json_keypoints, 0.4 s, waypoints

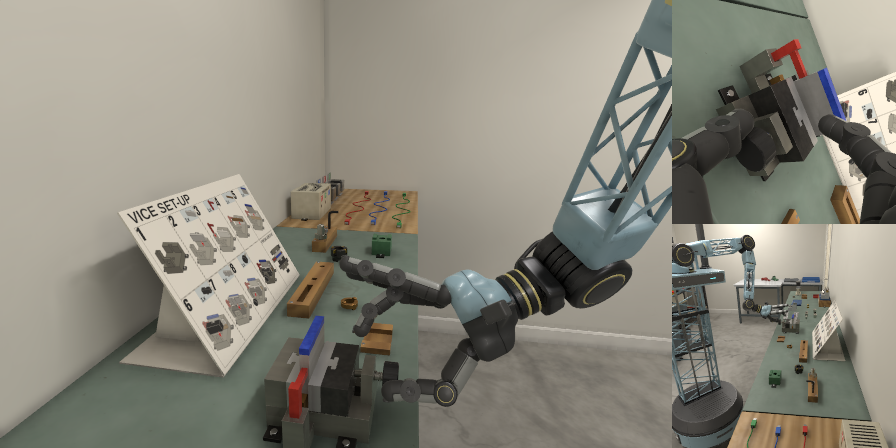R 338 590 100, 49 76 -43, 67 0 75, 61, tips 0 -41 175, 30 125 157, 0 44 178, -30 124 157. Base. Camera 23 910 401, 76 -59 -26, -61 -79 0
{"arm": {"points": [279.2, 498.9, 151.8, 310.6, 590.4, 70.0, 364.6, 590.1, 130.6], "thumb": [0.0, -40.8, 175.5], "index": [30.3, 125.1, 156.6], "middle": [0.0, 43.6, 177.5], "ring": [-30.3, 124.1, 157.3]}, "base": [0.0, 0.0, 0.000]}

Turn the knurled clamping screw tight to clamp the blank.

{"arm": {"points": [284.3, 495.4, 163.1, 321.5, 586.2, 86.8, 364.4, 586.3, 135.5], "thumb": [0.0, -35.8, 174.2], "index": [30.3, 124.9, 156.8], "middle": [0.0, 43.9, 177.6], "ring": [-30.3, 124.0, 157.3]}}
